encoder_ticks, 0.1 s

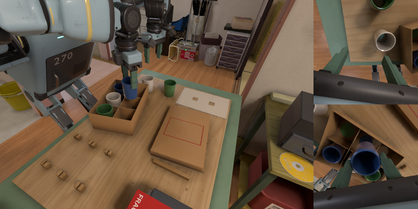R joints 144 22 -104 103 -69 81 17, 466 -61 172, 0 0 -100, 86 -51 0, 58. L joints 150 43 -111 118 110 -81 54, 436 185 164, -1 0 -100, -26 -97 0, 74. Torso joints 361. Base. Camera 763 -464 477, -32 70 -64, 90 44 4
3690,2300,867,3216,1264,2975,2237,58,3757,2540,783,3392,3297,1130,2664,74,361,0,0,2048

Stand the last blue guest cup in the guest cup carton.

3687,2300,865,3218,1261,2971,2239,56,3757,2540,783,3393,3297,1131,2663,74,362,0,0,2048
